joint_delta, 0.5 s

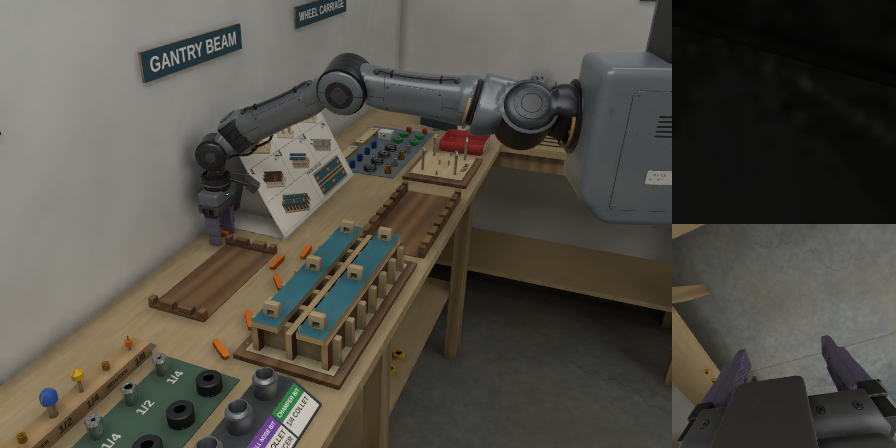R joints 21 3 -16 87 28 -108 13, 533 -196 773, 0 0 -100, -43 -90 0, 94. L joints -41 105 -36 45 -22 54 160, 180 882 865, 0 0 -100, 97 -25 0, 54. Torso joints 370. Base. Camera -1068 477 1551, 88 9 -46, 10 -99 -1

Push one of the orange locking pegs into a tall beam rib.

L500500500500500500500447 B500500500
